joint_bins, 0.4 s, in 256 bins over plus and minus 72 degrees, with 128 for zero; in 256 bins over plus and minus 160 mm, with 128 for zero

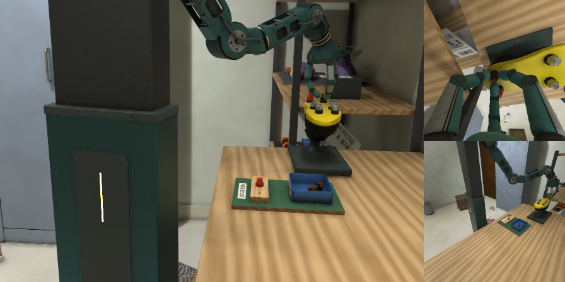R joints 43 30 83 7 -67 170, 486 -367 1014, 7 -7 -99, -82 56 -10, 19, tips 0 -18 152, 16 9 152, -15 9 152. Torso joints 814. Base. Camera -880 -432 1207, 93 28 -25, 29 -96 1

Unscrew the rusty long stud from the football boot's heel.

128 128 128 128 128 128 18 128 131 128 125 125 128 131 127 128 128 128 128 128
